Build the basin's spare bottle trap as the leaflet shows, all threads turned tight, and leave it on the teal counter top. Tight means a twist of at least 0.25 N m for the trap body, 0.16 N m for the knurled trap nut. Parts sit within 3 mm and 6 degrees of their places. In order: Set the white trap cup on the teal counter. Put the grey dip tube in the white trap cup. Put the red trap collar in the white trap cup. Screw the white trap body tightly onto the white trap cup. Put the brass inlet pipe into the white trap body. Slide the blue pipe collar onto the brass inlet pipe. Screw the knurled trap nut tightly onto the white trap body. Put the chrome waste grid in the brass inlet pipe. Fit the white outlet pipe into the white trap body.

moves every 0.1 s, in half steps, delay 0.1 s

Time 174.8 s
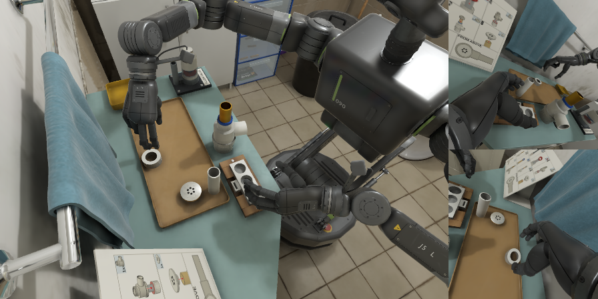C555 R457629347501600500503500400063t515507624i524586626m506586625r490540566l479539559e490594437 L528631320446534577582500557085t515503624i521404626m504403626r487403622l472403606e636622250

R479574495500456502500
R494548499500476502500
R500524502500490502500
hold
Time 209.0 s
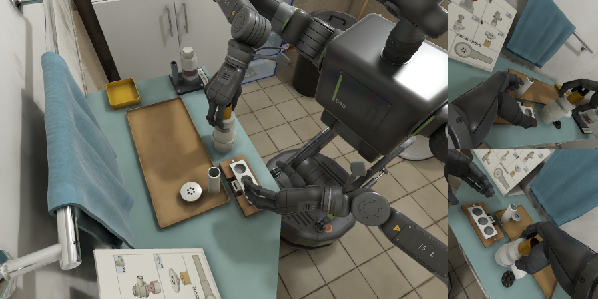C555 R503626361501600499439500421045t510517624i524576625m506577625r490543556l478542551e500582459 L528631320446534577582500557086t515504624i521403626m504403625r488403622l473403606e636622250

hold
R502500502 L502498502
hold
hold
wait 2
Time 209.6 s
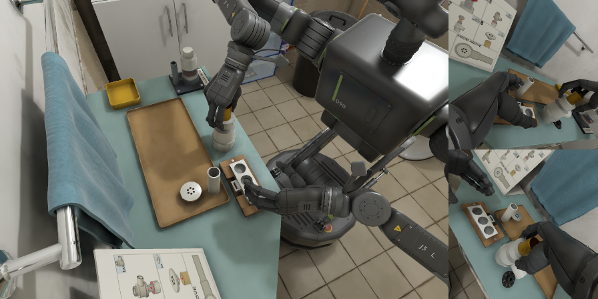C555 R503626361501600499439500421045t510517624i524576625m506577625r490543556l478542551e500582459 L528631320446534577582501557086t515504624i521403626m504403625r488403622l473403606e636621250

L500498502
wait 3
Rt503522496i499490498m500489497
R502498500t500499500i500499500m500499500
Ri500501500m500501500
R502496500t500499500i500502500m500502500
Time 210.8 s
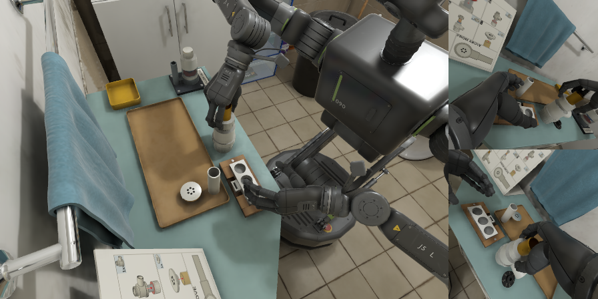C555 R503625361501600499439500421053t510512624i525580625m506581625r490543556l478542551e500582459 L528631320446534577582501557086t515504624i521403626m504403625r488403622l473403606e636622250

R502434500t504494500i499506500m500507500r500498507l501498506e509470495
R500428498t503498500m500501500r500500504l500499504
R497424493500498500500i500499500r500500502
R491430480500496500500t501501500r500500502l500500502
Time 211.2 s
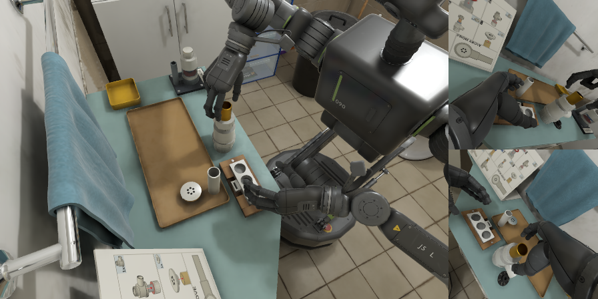C555 R503614361501600499439500421068t514505624i524588625m506589625r490541562l478540556e502578458 L528631320446534577582501557086t515504624i521403626m504403625r488403622l473403606e636622250

R472452443500494502500
R453484406502492502500e475472413
R441512380502490500500r500500502l501500501e470480392
R438526373500490500500e472490387
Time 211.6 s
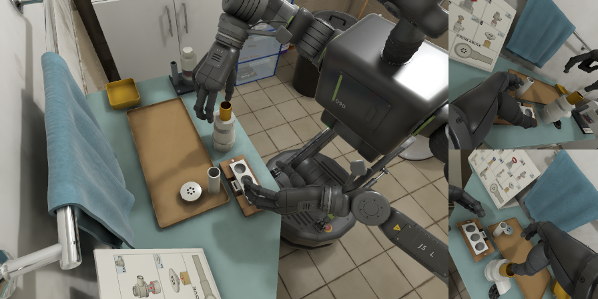C555 R497606348501600500442500418066t515506624i524587625m506588625r490541564l478540558e499572448 L528631320446534577582501557086t515504624i521403626m504403625r488403622l473403606e636622250

R438540373500490502500l500500501
R441552380498490502500r500499501l500499501
R455584406498492502500
R467612436498492502500e481548439
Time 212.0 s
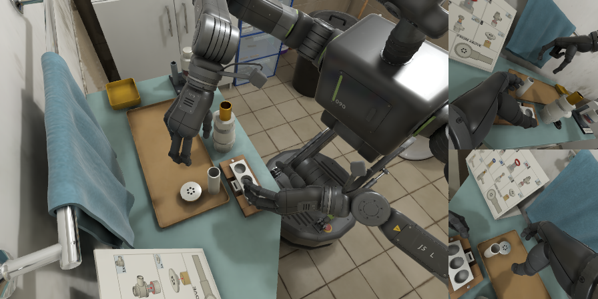C555 R485615325501600500448501415066t515506624i524587625m506588625r490541566l478539559e494572427 L528631320446534577582501557086t515504624i521403626m504403625r488403622l473403606e636621250

R482630469500494502500
R494626489500494502500
R502604502
R501574504
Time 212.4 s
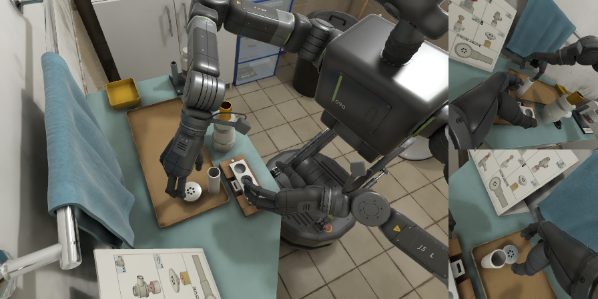C555 R482638318501600501452501412066t515506624i524587625m506588625r490540566l478539560e491582418 L528631320446534577582501557086t515504624i521403626m504403625r488403622l473403606e636622250

R502538502
hold
R502500502
hold
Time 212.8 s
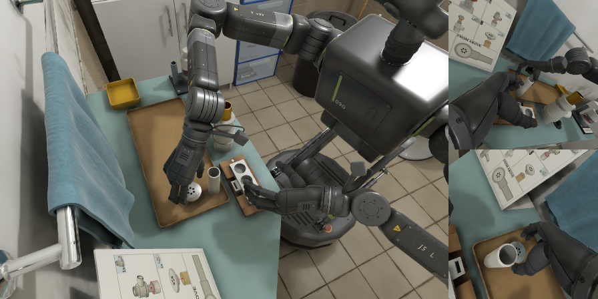C555 R482646318500600501452501412066t515506624i524587625m506588625r490540566l478539560e490587418 L528631320446534577582501557086t515504624i521403626m504403625r488403622l473403606e636622250

hold
hold
R498514502e500500498
R496528501
R498532500
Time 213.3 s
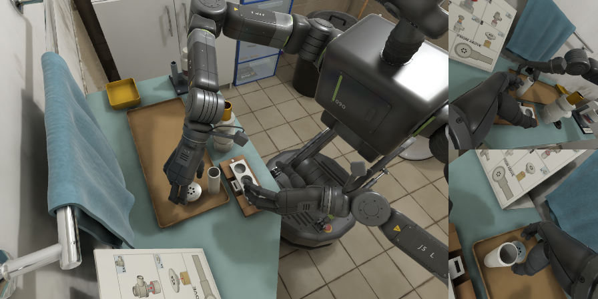C555 R482647319500600501452501412066t515506624i524587625m506588625r490540566l478539560e490587418 L528631320446534577582501557086t515504624i521403626m504403625r488403622l473403606e636621250

R500526500
R500514502
R502504502
hold
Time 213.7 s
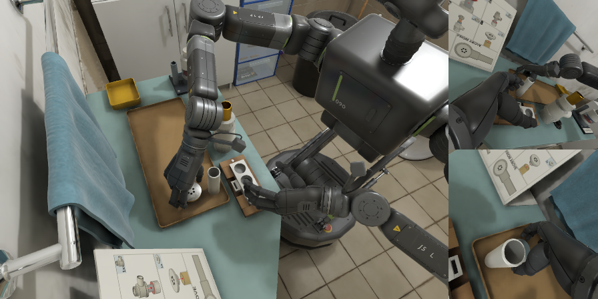C555 R481652318500600501452501412066t515506624i524587625m506588625r490540566l478539560e489589418 L528631320446534577582501557086t515504624i521403626m504403625r488403622l473403606e636621250

hold
hold
Rt500506500i500495500m500495500
hold
Ri500495500m501495500
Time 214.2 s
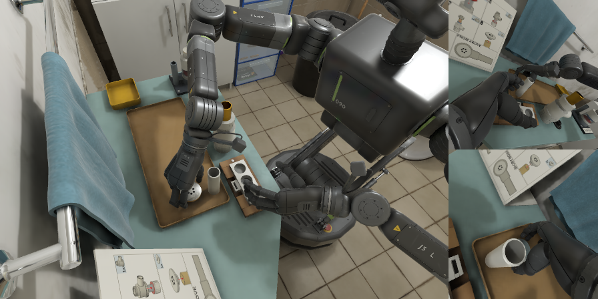C555 R482652318500600501452501412061t515509624i524585625m506585625r490540566l478539560e489589418 L528631320446534577582501557086t515504624i521403626m504403625r488403622l473403606e636621250

Rt500504500i500495500m501495500
Rt500504500i500495500m500495500
Rt500504500i500495500m500495500
Rt500501500i500499500m500499500
Rt500507500i499498500m500497499r500500499l500501499
